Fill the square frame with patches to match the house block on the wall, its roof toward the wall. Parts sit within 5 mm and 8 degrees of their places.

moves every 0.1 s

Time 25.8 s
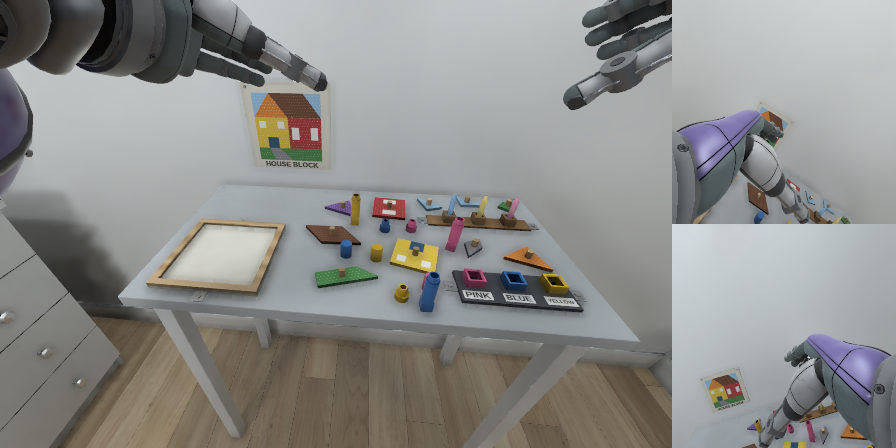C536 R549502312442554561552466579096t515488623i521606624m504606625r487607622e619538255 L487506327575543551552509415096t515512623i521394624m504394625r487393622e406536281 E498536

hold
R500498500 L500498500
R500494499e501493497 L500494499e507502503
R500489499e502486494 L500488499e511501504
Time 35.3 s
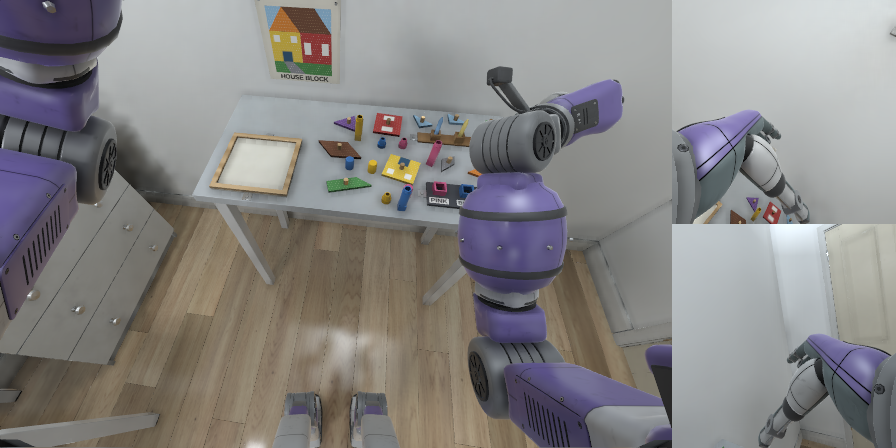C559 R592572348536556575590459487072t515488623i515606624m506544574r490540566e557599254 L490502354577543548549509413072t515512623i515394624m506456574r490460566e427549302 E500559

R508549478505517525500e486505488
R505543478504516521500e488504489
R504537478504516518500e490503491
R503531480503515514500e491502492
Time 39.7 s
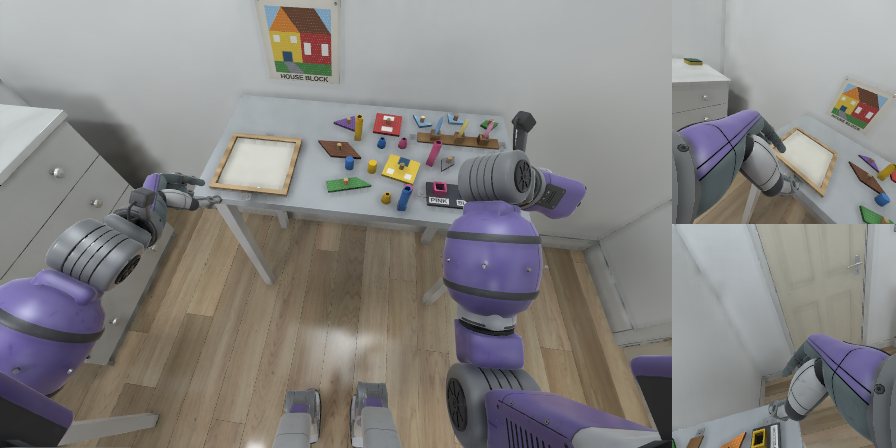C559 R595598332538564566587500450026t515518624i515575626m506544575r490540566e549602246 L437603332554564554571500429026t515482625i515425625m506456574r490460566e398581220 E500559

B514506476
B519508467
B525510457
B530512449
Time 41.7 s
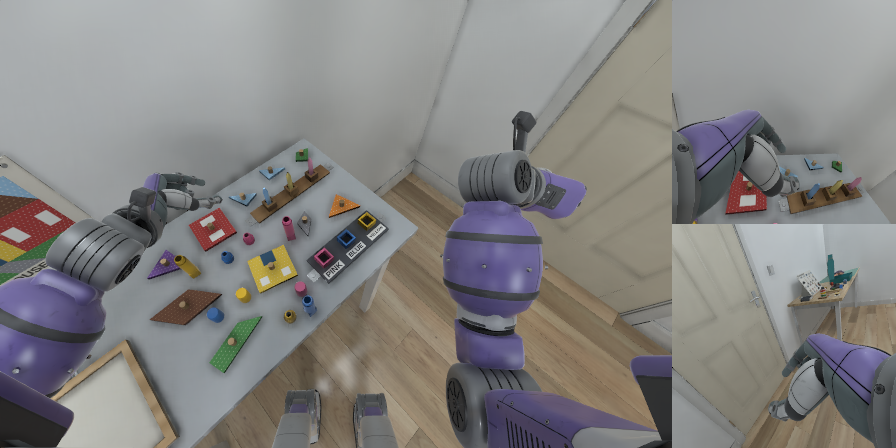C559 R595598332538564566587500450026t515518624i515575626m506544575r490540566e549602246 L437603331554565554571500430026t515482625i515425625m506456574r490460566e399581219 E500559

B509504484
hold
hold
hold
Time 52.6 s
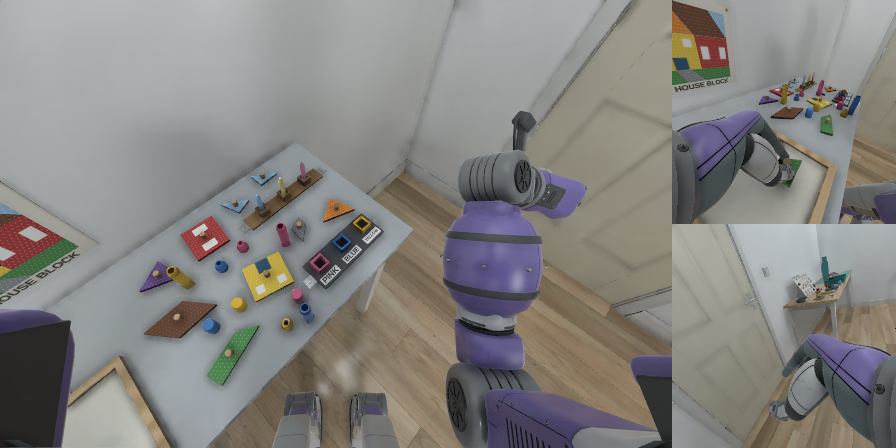C559 R595598332538564566587500450026t515518624i515575626m506544575r490540566e549602246 L404631221564576507510501400002t515465624i516441625m507456569r490459561e426557164 E500559

L484509457499508500500
L486507464499505500500
L490506472
L493505482
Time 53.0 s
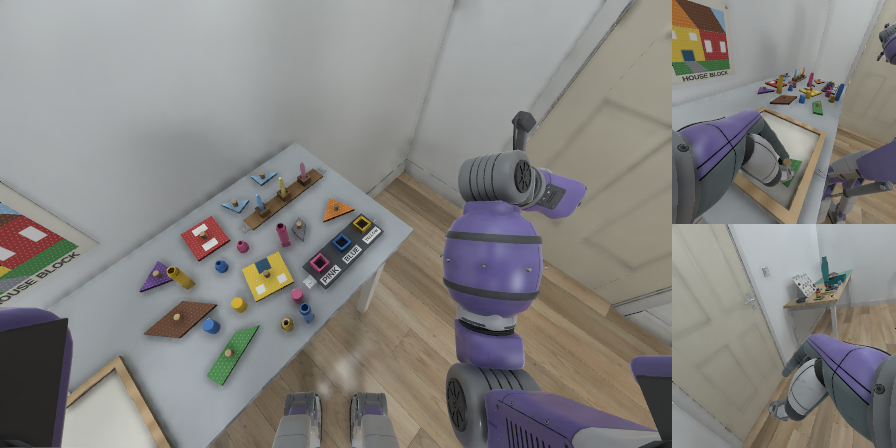C559 R595598332538564566587500450026t515518624i515575626m506544575r490540566e549602246 L398634205565576502502501400002t514465624i516441625m507456568r490459561e422557166 E500559

hold
hold
Lt502495499
hold
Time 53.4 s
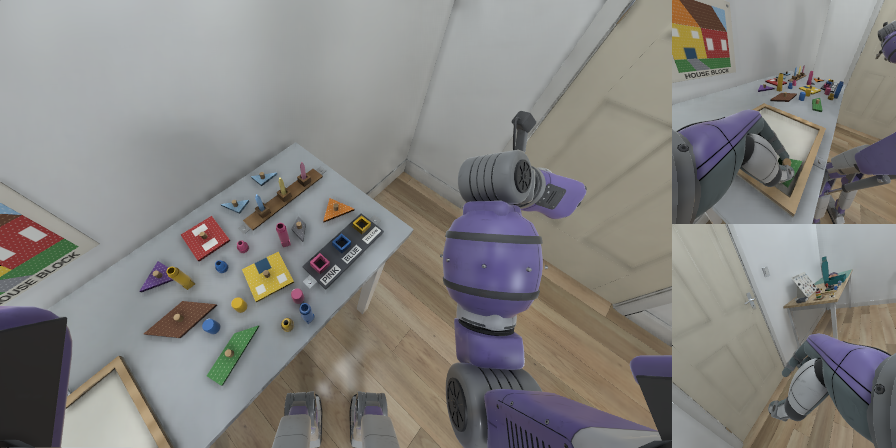C559 R595598332538564566587500450026t515518624i515575626m506544575r490540566e549602246 L397634203565576501502500400002t514465625i516441625m507456568r490459561e421558167 E500559

hold
L500503500499499501500
L500506500499497501500
L500507500
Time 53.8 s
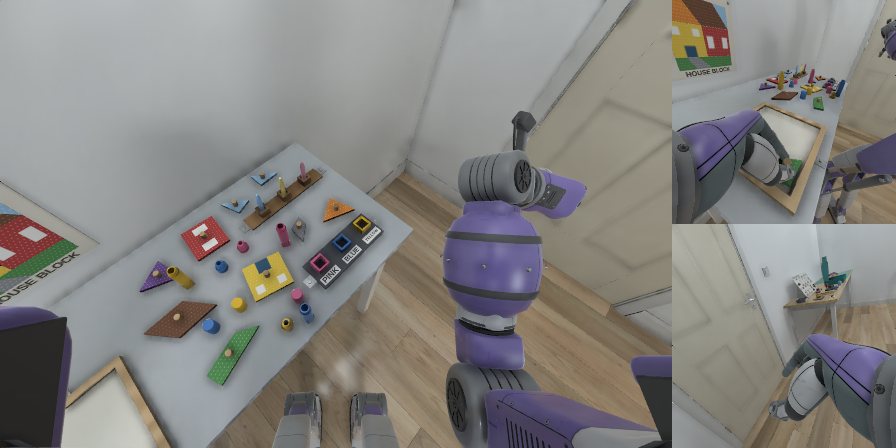C559 R595598332538564566587500450026t515518624i515575626m506544575r490540566e549602246 L397636203564577502504499400002t515465625i516441625m507456568r490459561e422558167 E500559

L500507499
L500504497
L500502494
L500502495
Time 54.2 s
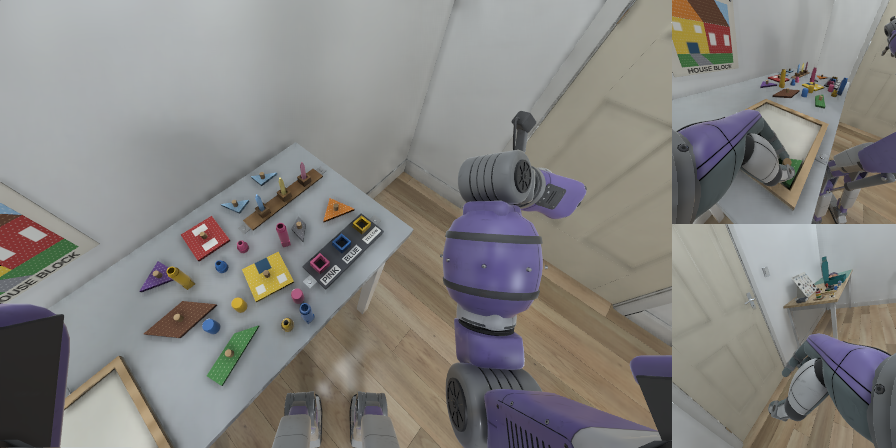C559 R595598332538564566587500450026t515518624i515575626m506544575r490540566e549602246 L397637202564577502504499400002t515465625i516441625m507456568r490459561e422559167 E500559

L500502498
hold
L500501500
hold
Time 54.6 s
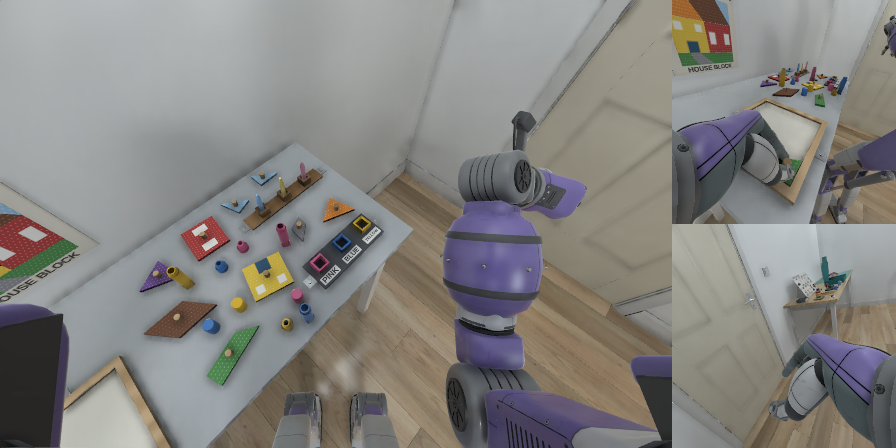C559 R595598332538564566587500450026t515518624i515575626m506544575r490540566e549602246 L397638201564577502504499400002t515465625i516441625m507456568r490459561e422560168 E500559

hold
Lt500497499i501503499
L500499500500500501500t500499500i500501500
Lt500501500i500499500
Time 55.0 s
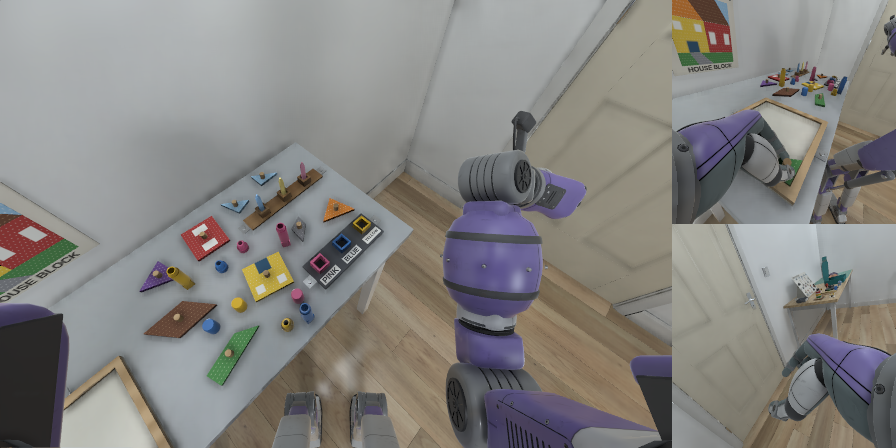C559 R595598332538564566587500450026t515518624i515575626m506544575r490540566e549602246 L397638201564577502504499400002t515466625i516441626m507456568r490459561e422559167 E500559

L500500500500500501500t500501500
L500500500500500502500t500502500i499498500
L500499500t500502500i499497500
L500494500500500499500t500506500i499494500m500500501r500500501e498494498
